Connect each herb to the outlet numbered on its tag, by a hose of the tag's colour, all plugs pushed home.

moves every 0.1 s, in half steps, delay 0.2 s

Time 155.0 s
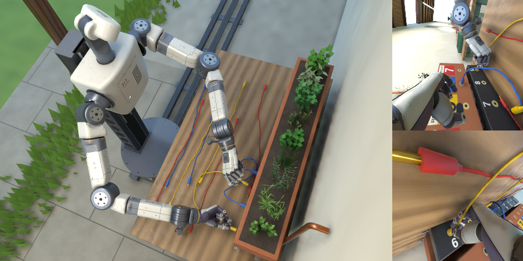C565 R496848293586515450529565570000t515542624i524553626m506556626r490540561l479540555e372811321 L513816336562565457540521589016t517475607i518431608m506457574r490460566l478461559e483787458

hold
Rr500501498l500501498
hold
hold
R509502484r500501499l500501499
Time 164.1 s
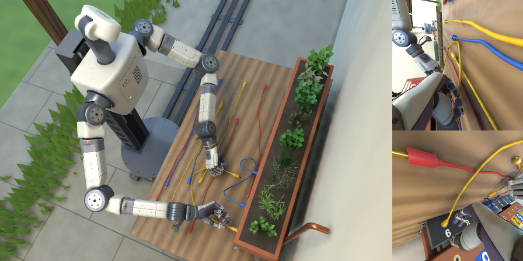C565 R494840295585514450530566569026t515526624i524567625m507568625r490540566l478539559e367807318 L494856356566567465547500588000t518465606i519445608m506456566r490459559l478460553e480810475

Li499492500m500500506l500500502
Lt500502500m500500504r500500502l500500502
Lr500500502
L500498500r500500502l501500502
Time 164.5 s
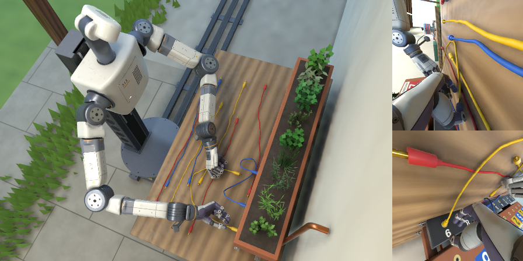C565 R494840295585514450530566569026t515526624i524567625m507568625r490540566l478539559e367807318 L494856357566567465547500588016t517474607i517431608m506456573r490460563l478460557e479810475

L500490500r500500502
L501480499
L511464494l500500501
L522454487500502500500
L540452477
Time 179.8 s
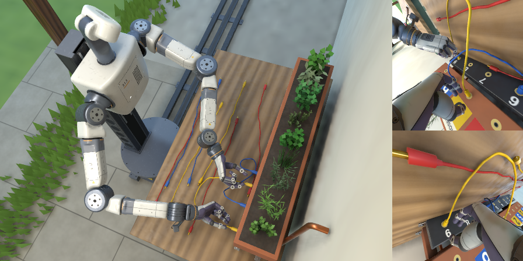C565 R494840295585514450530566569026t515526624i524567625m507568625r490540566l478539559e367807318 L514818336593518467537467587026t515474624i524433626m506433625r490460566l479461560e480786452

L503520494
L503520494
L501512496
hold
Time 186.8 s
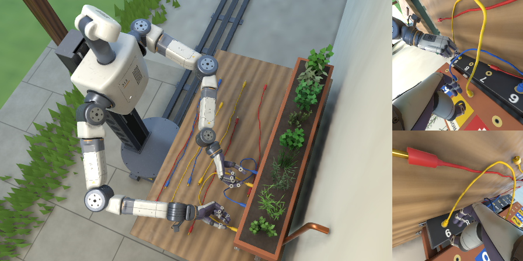C565 R494840295585514450530566569026t515526624i524567625m507568625r490540566l478539559e367807318 L513816337593518467537468587026t515474625i523433626m506432625r490460566l478461560e481787454

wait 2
Lt500501500i500498500m500501500
Lt500509501i499488502m500508496
Lt500523502i496475502m499521477
Lt500532500i496468499m500522461
Lt500529497i494474496m500513459
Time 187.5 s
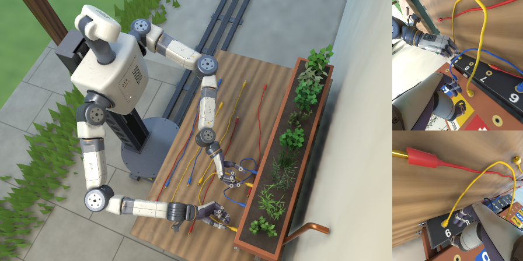C565 R494840295585514450530566569026t515526624i524567625m507568625r490540566l478539559e367807318 L513815337593518467537468587029t515476625i523429626m506435624r490460566l478461560e481786454

Li495486496m501503478
Lm501502491
Lm500500495
hold
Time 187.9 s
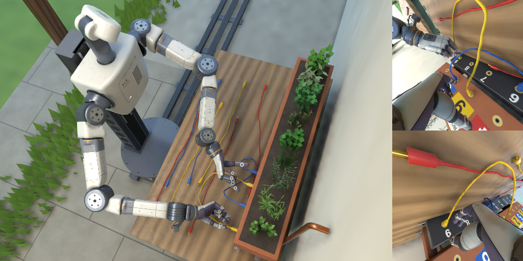C565 R494840295585514450530566569026t515526624i524567625m507568625r490540566l478539559e367807318 L513815337593518467537468587070t515511623i516395624m506456579r490460566l478461560e481787454

Rt500499500i500502501m500499499 Lm500499497
Rt499491502i498511503m499491494
Rt499478502i496525502m498481478
Rt500468499i495531498m499480463
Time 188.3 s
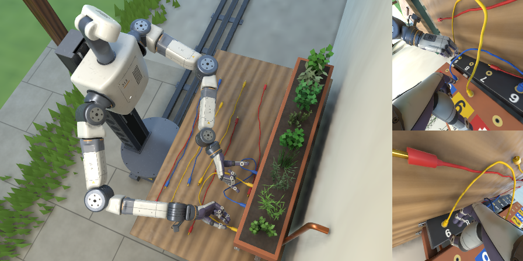C565 R494840295585514450530566569027t515526625i524569626m506567625r490540566l478539559e367807318 L513815337593518467537468587072t515512623i515394624m506456575r490460566l478461560e481787454

Rt501471497i494526496m502488461
Ri495514496m502495473
Rm500498490
Rm500499495
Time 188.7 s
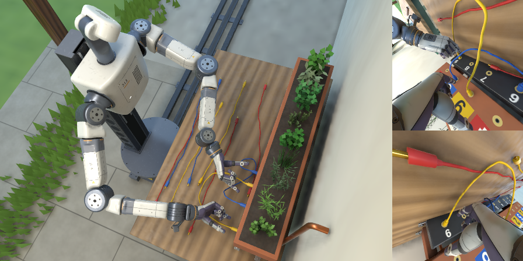C565 R494840295585514450530566569062t515496625i519600625m506545588r490540566l478539559e367807318 L513815337593518467537468587072t515512623i515394624m506456574r490460566l478461560e481787454

hold
hold
hold
hold
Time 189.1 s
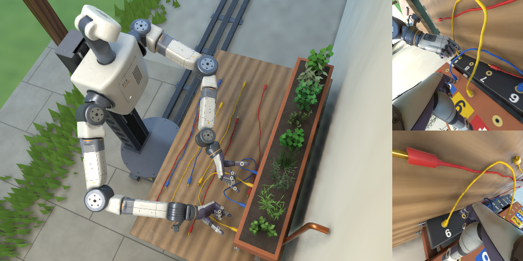C565 R494840295585514450530566569072t515488623i516605623m506544574r490540566l478539559e367807318 L513815337593518467537468587072t515512623i515394624m506456574r490460566l478461560e481787454

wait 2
R500490503503502500500t500504501i500497501 L504504517497496503500t501498501i500502501
R502476507507506498500t500516501i500482498 L508506539492488506500t501488502i500512502
R503456511513510498500t500516500i500482496 L515512567486480509500t500488501
R504442517517514499500t500512496i500484490 L519516587482474511500t500487501i500513499
R502436518518516500500t500509490i501487485 L526518596479470511500i500511491
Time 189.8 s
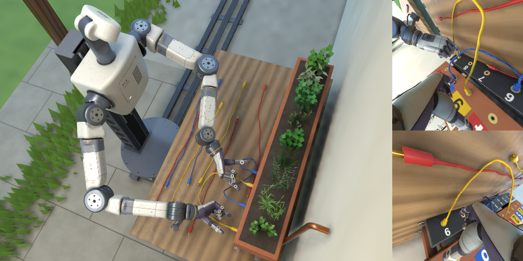C565 R494837296584516448532563571055t515498625i516593624m506544574r490540566l478539559e367806317 L514816343594519472533472590062t515507624i515402626m506456574r490460566l478461560e483791460

R504434520520516499500t500511484i501489489 L531518597478468510500i500512485
R504436517520516499500t500510486i501490493 L534520597478468510500t500500497i501511484
R504440520520518499500t501511492i501492499 L534520597478468510500t500496493i501510490e499540567
R507454531520518499500t501510497 L534520597479466508500t500491486i501510497e498534562
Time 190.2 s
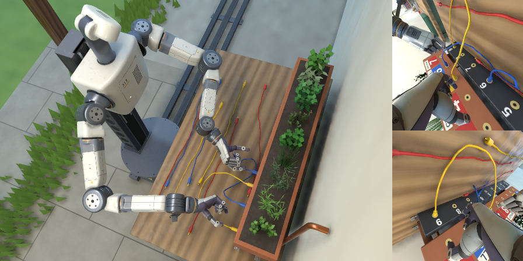C565 R494824299578523442540553575031t516513612i517575608m506544574r490540566l478539559e368803316 L520820363596524489515488598043t515496625i516419614m506456574r490460566l478461560e484802475

R511470545518516498500t500501499i500497499 L534518597481466507500t500489484i500505500
R513486555518516498500t500503499i501494498m500500497r500501498l501500498 L532520596481466507500t501490488i501504500
R515494559520516499500t500501500i499500500m500500499r500501500l501500500 L535520596481464507500t501490494
R515500564520516499500i500501501m500500501r500500501 L533520594483464507500t501491498i500502500e488524549
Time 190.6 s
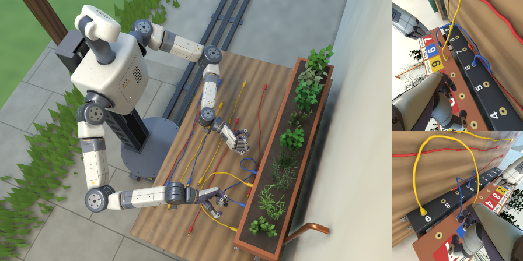C565 R496816306571530436550542576020t516521606i517568607m506544574r490540566l478539559e372805317 L527824384595530507491503600027t516485610i517429608m506456574r490460566l478461560e483809489

R516502566518516498500t500501500i500501501r500500501 L533518594485464508500t500499499i501504499m500500499r500500499l500500499e491516546
R516502566518516498500t501502500i500501500m500500501 L534518597485464508500t500501500i500501500m500501500r500501500l501500500e491514546
R515502564520516499500 L534520597488464508500t500498500m500500501r500500501e490512542
R515502564518518500500t500501500 L532518596489464509500t500497499i500502499m500500499r500499500l501500500e491510537
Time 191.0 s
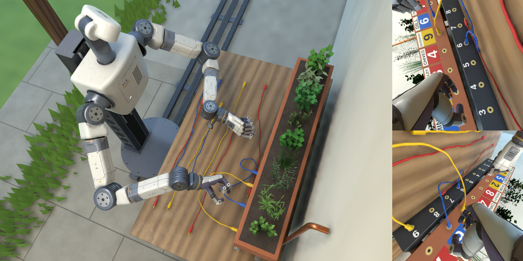C565 R498816318564538433558532575017t517524606i517568608m506544574r490540566l479539559e378810321 L533828403590536524469514594018t517477606i517432608m506456574r490460566l478461560e481812496

R515502564518518500500 L533518594492462512500t501492498i501507497m500500497r500500497l500500498e493506534
R515500564520516499500 L535520596494462513500t501499500i500499500m500499500r500500499l499500500e495504533
R515500564520516499500 L535518596492464515500m500500501r500500501l500500501e495500533
R515500564518516498500 L532518596494464516500t500502501i499495502m500500502l500500501e495498533
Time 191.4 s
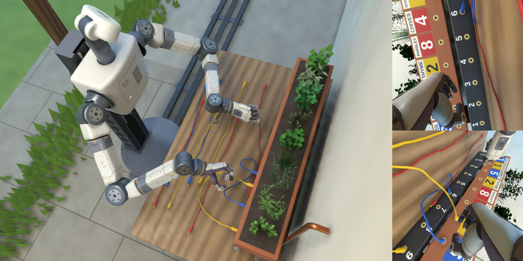C565 R501817333555548432569521570016t517525606i517568608m506544574r490540566l479539559e389818329 L540833426576546546442518579011t517473605i518437606m506457572r490460565l479461559e479814507

R516502566518516498500 L534518597495464517500
R515502564520516499500 L535518596495466517500
R515502564520516499500 L535518596495466520500
R515500564517516499500 L534518597495466520500
